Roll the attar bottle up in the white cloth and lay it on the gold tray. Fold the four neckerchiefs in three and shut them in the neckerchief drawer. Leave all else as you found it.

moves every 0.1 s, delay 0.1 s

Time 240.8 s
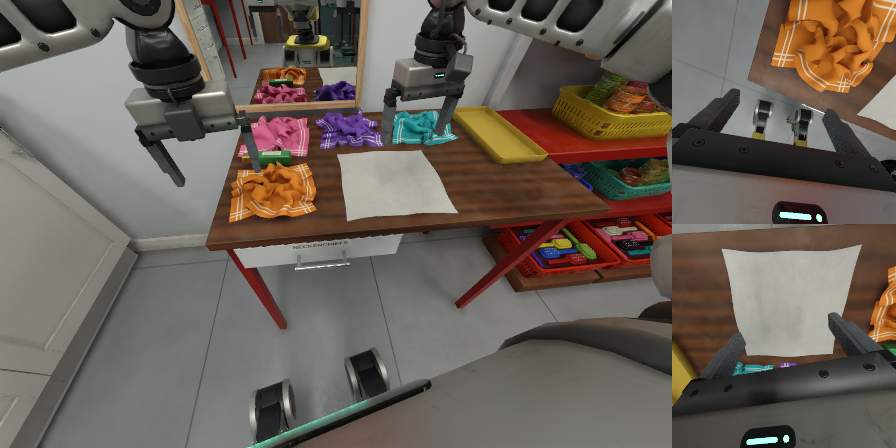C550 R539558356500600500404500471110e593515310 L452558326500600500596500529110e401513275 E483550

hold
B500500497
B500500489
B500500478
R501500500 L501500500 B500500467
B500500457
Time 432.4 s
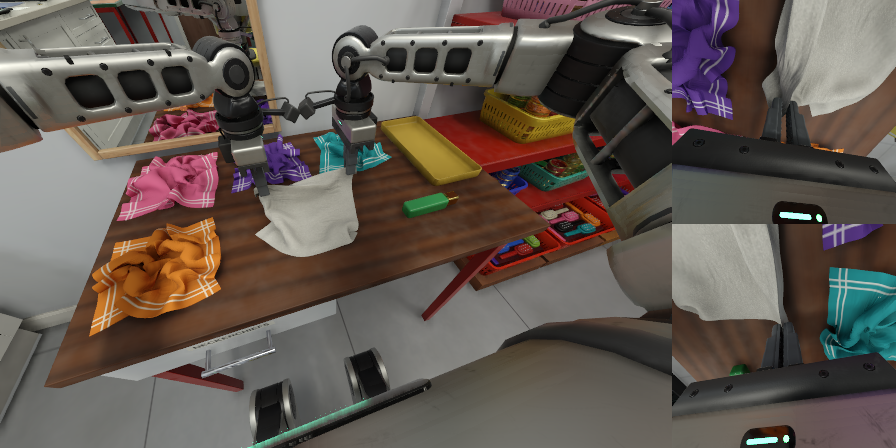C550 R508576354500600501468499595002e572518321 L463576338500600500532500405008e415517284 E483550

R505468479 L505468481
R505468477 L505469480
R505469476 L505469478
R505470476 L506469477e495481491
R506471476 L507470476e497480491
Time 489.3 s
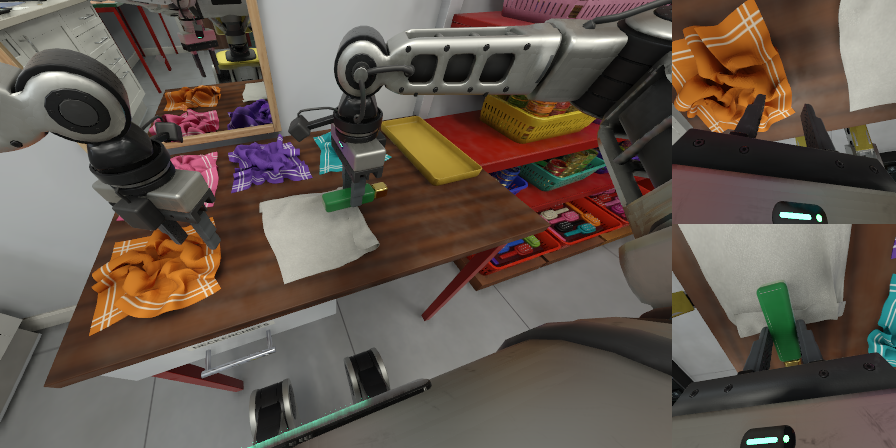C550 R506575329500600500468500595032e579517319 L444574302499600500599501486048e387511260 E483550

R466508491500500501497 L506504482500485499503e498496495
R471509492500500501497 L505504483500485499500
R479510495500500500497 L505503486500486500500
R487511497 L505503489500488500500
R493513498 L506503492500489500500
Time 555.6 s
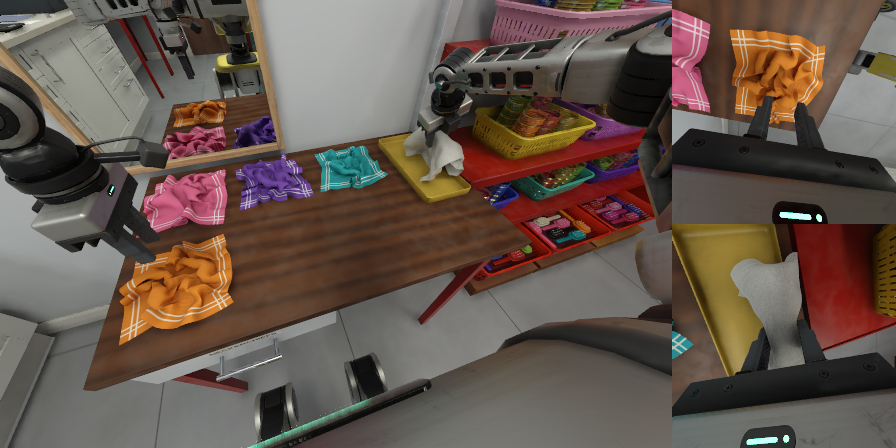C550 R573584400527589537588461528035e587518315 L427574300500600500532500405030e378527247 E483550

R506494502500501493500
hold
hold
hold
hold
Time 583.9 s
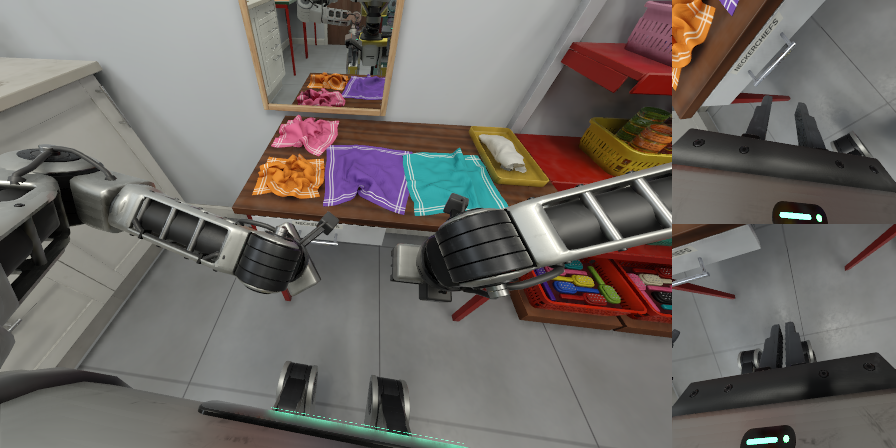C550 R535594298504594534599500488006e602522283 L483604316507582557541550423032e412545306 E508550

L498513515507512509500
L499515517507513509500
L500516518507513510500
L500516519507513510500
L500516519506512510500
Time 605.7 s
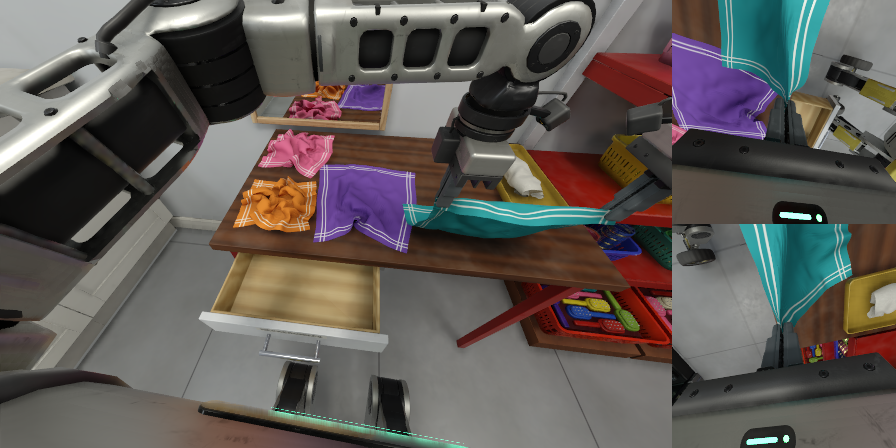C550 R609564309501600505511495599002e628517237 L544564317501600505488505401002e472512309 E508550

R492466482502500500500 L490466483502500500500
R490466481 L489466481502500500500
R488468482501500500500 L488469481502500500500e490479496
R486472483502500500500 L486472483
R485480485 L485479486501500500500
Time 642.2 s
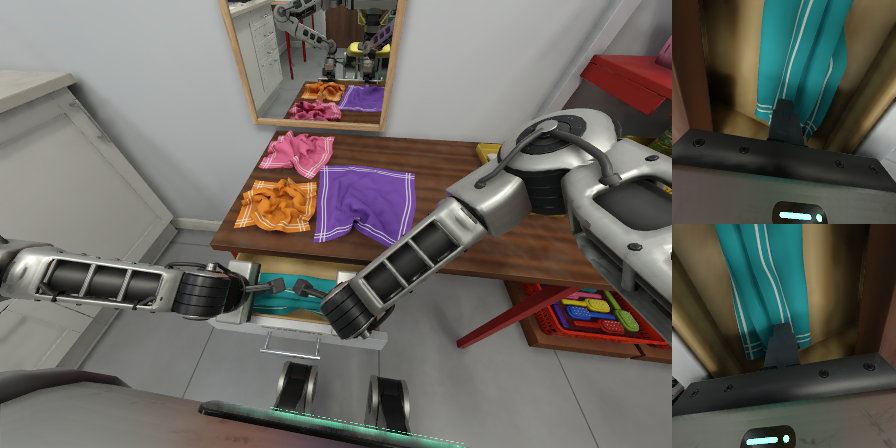C549 R507627301505590542510457590000e557534301 L455626308506590543488543411000e385549281 E508550

R503511519 L501512519
R503512519509501499500 L501512519
R503512517 L501512518
R503512516 L501512516
hold
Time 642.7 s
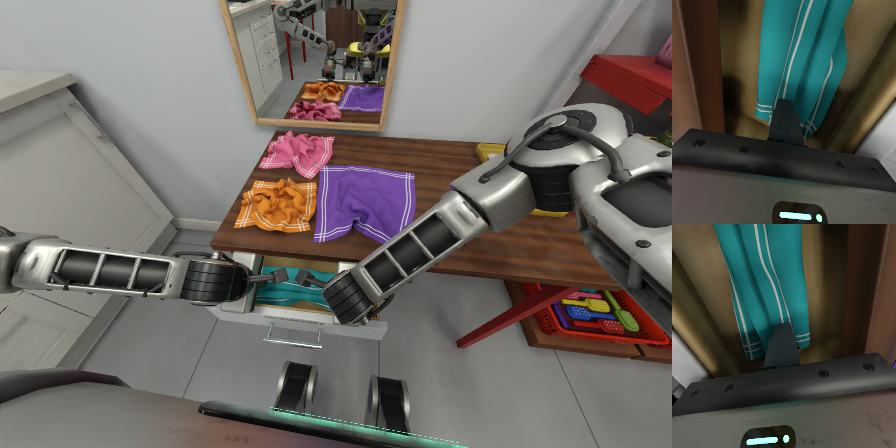C549 R507626307505590543510457590000e559533301 L456626313506590543488543411000e386549283 E508550

L500512511
hold
hold
R501507507507501499500 L500507508506498499500
R501502505504501500500 L499502506504498500500
R501495503502501500500 L499495504503499500500
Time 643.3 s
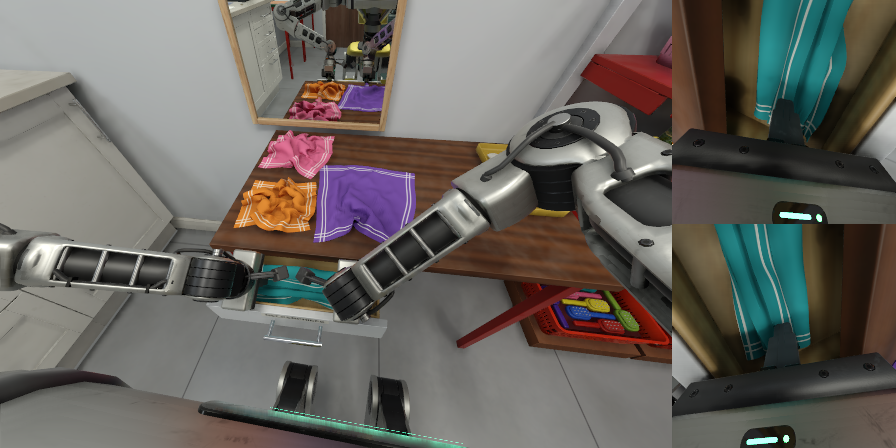C549 R507626306505590542510457590000e559532300 L456626312505591542489542410000e387549283 E508550

R500488500500500500500 L499488500500499500500
R500484495497500501500 L499483495496499500500
R500483493494500501500 L499483493494500501500
R501482492491500501500 L497483492492500501500
R501481490489500501500 L496482491489500501500
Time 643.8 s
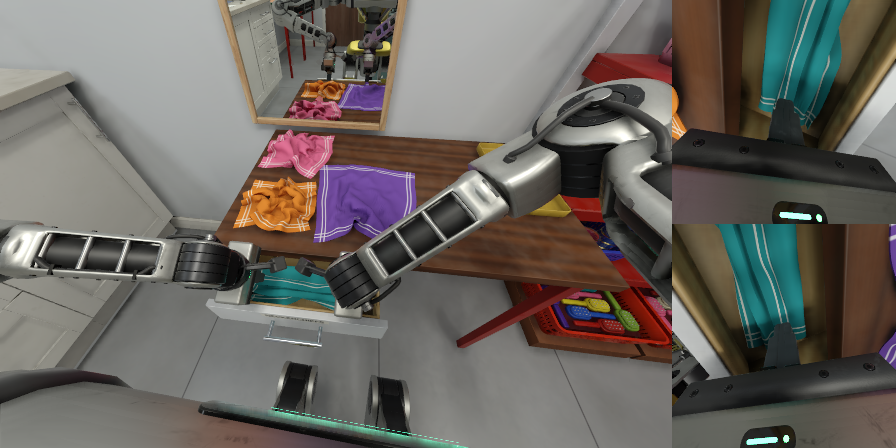C550 R508618304504594534511466593000e563526300 L455618310504594534489534407000e385544282 E508550

R503481489489500501500e511483497 L495481490488500501500
R503482488489500501500e512484497 L495481490489500501500
R502484490490500501500e512488497 L495484490490500501500
R502487492491500501500e510492497 L496487493492500501500
R501494495495500501500 L498493496495500501500
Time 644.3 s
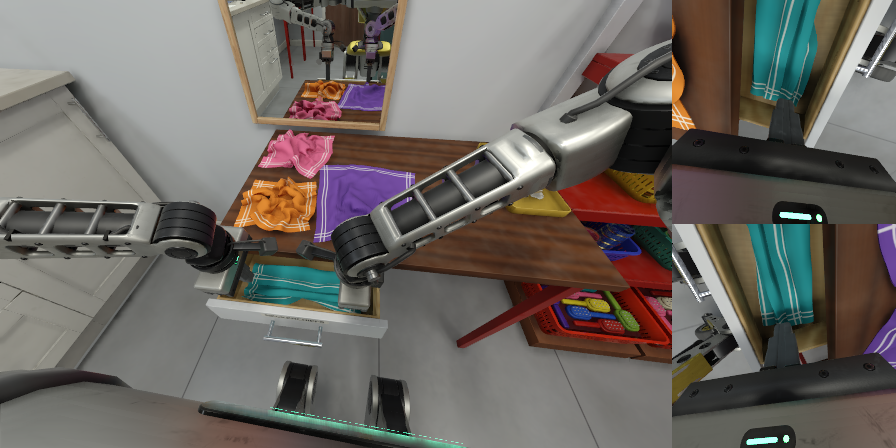C550 R509609299502599517511483598000e569519298 L453609305502599517488517402000e383539281 E508550

hold
L500501500
hold
hold
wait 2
L500502500
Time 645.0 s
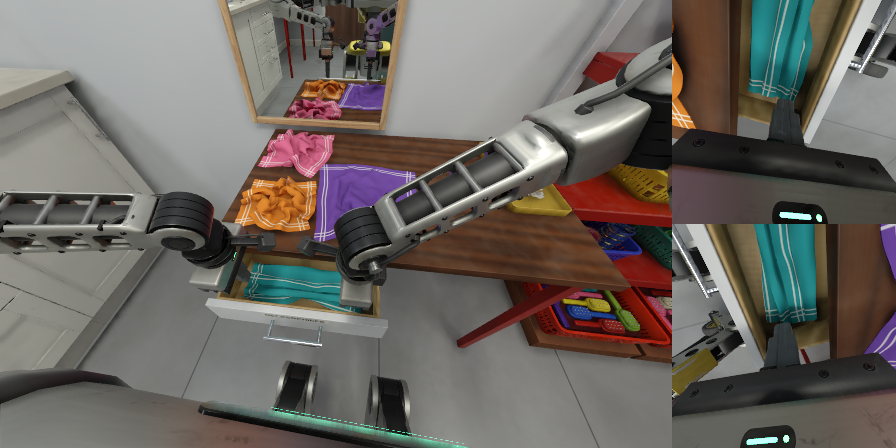C550 R509608298501599514512486598000e570518298 L452608305502599514488514402000e383538281 E508550

R500501500
hold
hold
hold
R498511498496500500500 L501510497496500500500
R496521495492500501500 L503520494492500501500e508505510
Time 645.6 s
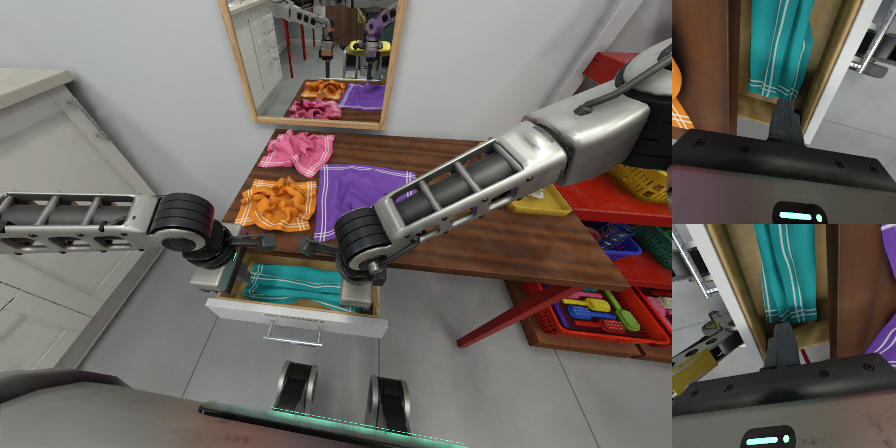C550 R509608298501599514511486598000e570518298 L452608305502599514488514402000e383538281 E508550

R494526494490500501500 L504527492490500501500e511507513
R494525493490500501500 L505526492491500501500e511510512
R495520491492500501500 L503519491492500501500
R497511491494500501500 L501510490494500501500
R498504489496500501500 L499504489496500500500
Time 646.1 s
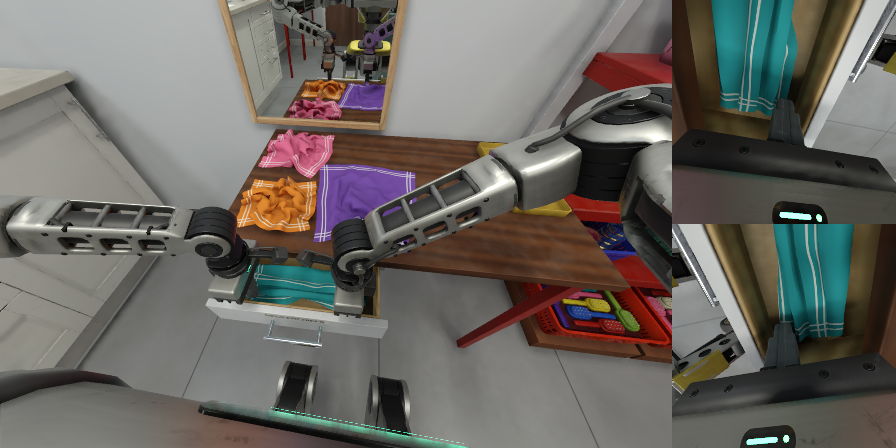C550 R506620294500600497512503599000e568528299 L454620300500600497488497401000e387542286 E508550

R498501488497500501500 L499502488497500500500
R498500486497500500500 L499500487497500500500
R498500485 L498500483
R498500484498500500500 L498500483498500500500
R498500487 L499500485498500501500
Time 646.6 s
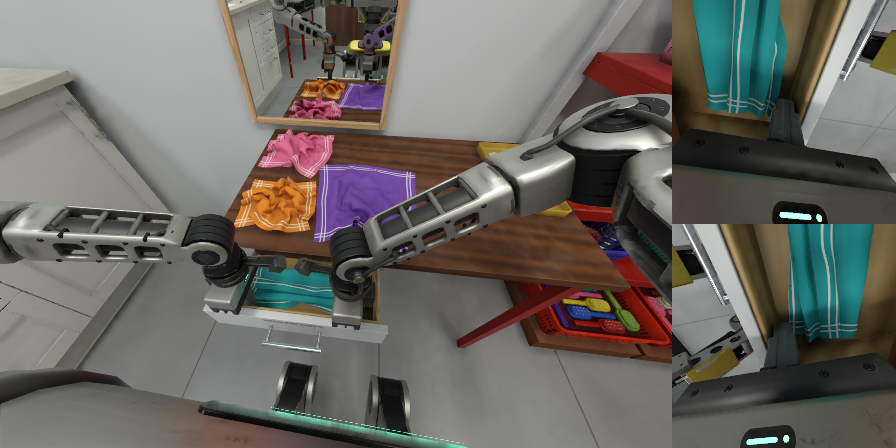C550 R505621287499600492512508599000e568530299 L453621294500600493488493401000e386543285 E508550

R499500491 L499500490
hold
L500500495
hold
R500500499 L500500497500500500500
R501501508506500500500 L501501507505500499500
R502502519512500499500 L502502517511499498500
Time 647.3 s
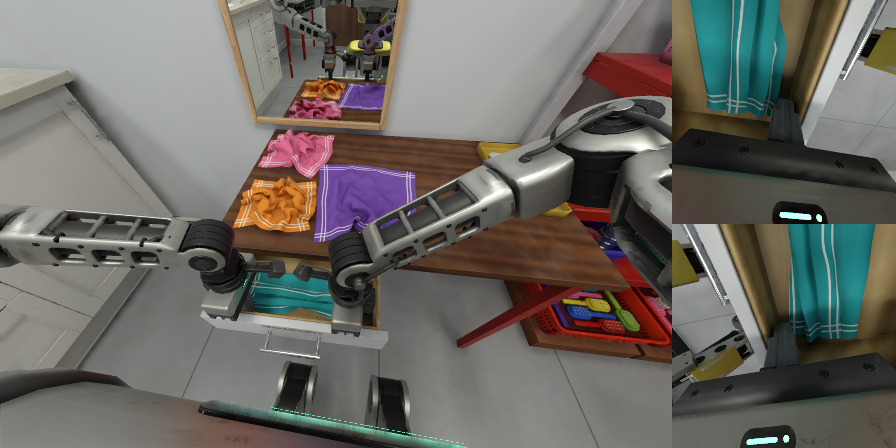C550 R505621286499600492512508599000e568530299 L453621293499600492488492401000e386543284 E508550

R502502525514500498500 L503503525514499498500
R503504525513500498500 L503503524514500499500
R502506519511500499500 L502506519511500499500
R502509514507500499500 L502509513507500499500
R502512510505500499500 L501512510505500499500
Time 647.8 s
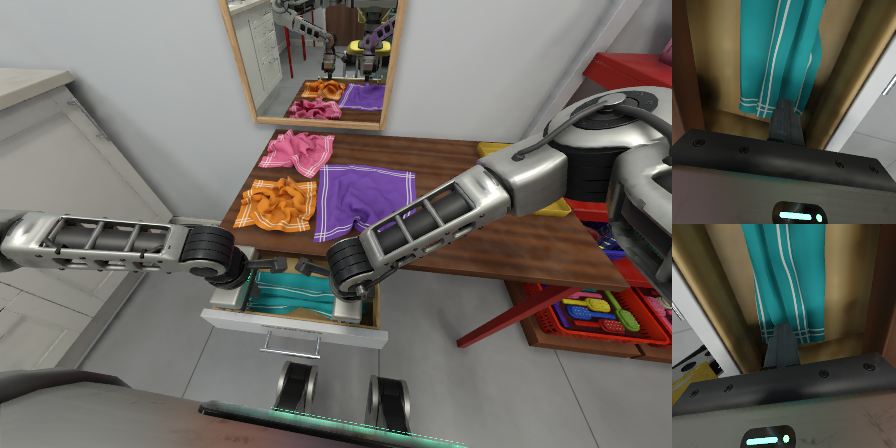C550 R506623297501599513512487598000e565529299 L454623303502599513489514402000e386545284 E508550

R501513509504500500500e493506500 L501512508504500500500
R500512506503500500500 L501512507503500500500
R500510505503500500500 L501510506
R501506502 L500506503501500500500
L500501501501500500500
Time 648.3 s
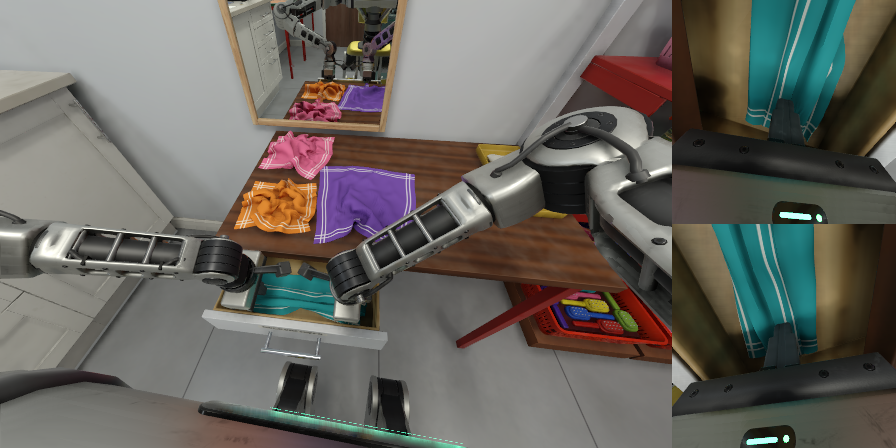C550 R507631301502598521512479597000e563533299 L455631307502598520489520403000e388549285 E508550

hold
R501501501
R501501502 L500501501
R501501505 L500501504501500500500
R501501508501500500500 L500500507
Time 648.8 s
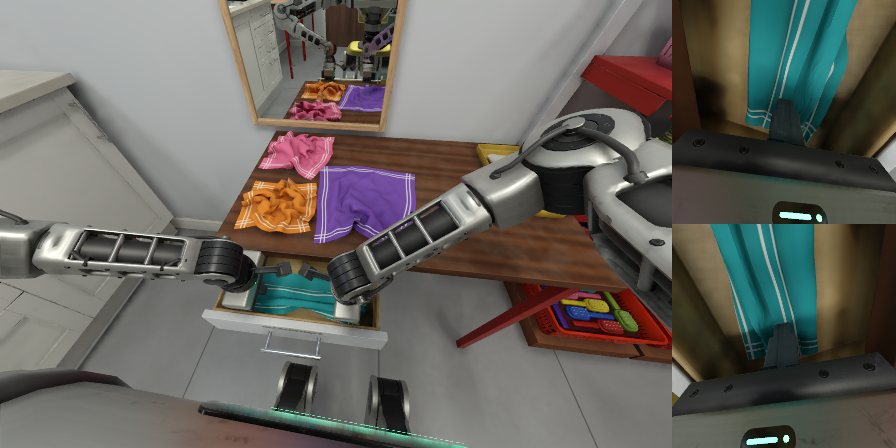C550 R507631302502598521512479597000e563534300 L455631308502598521489521403000e388549285 E508550

R502501510502500499500 L501501510502500500500
R502501511502500499500 L501501512502500499500
R502501512503500500500 L501500512503500499500
R502501512505500500500 L501500512505500499500
R502500512509500499500 L502500511509500499500
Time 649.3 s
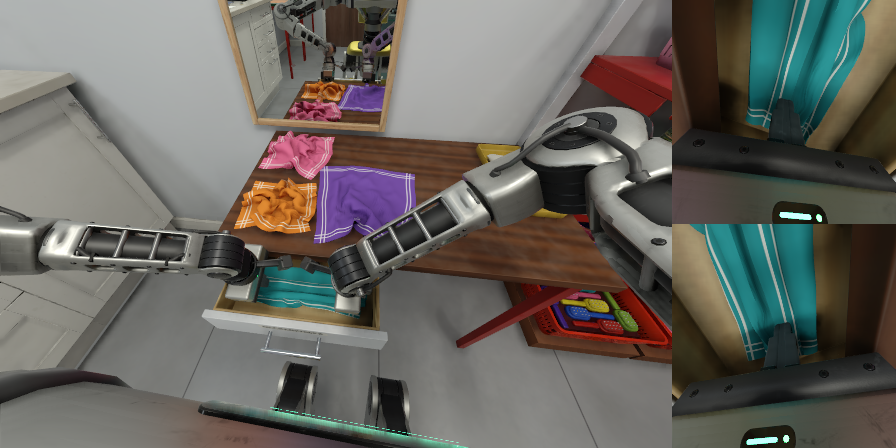C550 R508630307503597526511474596000e563533300 L456630314503596526489526404000e389549286 E508550

R502500512513500498500 L501500511513500499500
R501499512514500498500 L501499512514500499500
R501499513513500499500 L502498513512500498500
R501499512509500499500 L502498512509500499500
R501497508506500499500 L501497509506500499500
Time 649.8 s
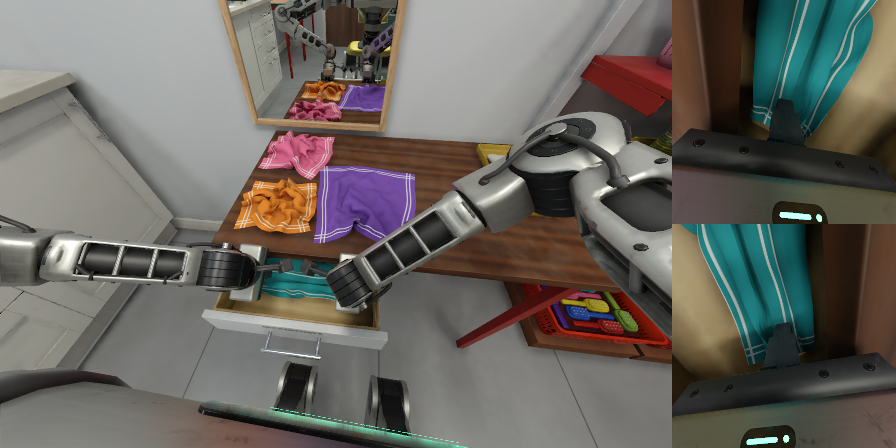C550 R508630313505589545510455589000e560534300 L457630319505589545490545411000e389551284 E508550

R501494503 L500494503
R500490498500500500500 L499490497499500500500
R499485494497500500500e502485501 L499486493497500501500
R499482492496500501500 L499483492496500501500
R498479490494500501500 L499479491494500501500
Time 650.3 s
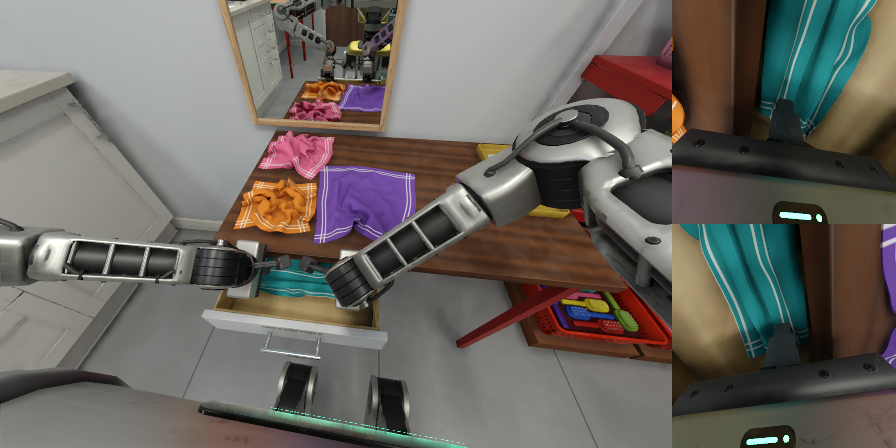C550 R508625313505589545510454588000e560532300 L456625319505589545489546412000e387550283 E508550

R499476488492500501500 L499475489492500501500
R498471486489500501500 L499471487489500501500
R498468485487500501500 L498469485487500501500
R498470486487500501500 L498470485487500502500
R499475488489500502500 L499475487489500501500
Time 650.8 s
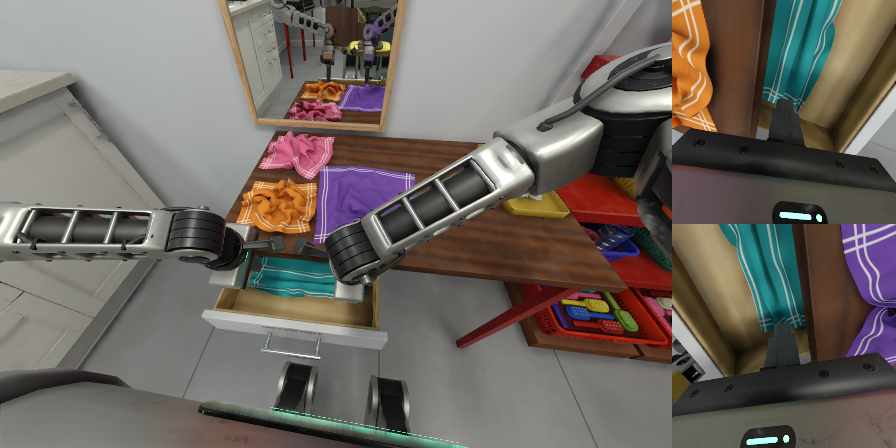C550 R507610306503596529511471595000e566521299 L455610312504596528489529405000e385542283 E508550

R499485493493500501500 L500485493493500501500
Re500494499
Le501496503
hold
L500500500
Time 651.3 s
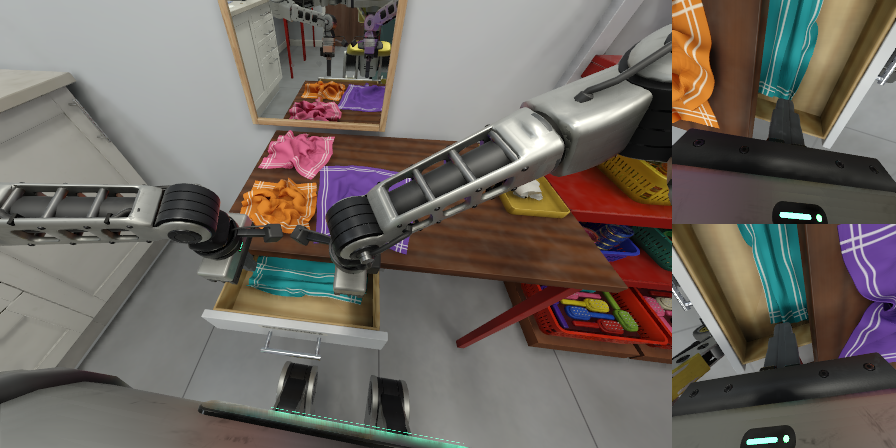C550 R507605303502598521511479597000e568515298 L455605310502598520488521403000e385538284 E508550

R501502500501500500500 L499502501501500500500
R502510504504500500500 L498510504504500499500
R504519508508500499500 L498519508508500499500
R506526511510500498500 L497526512511500499500
R507528513512500499500 L497528514512500498500
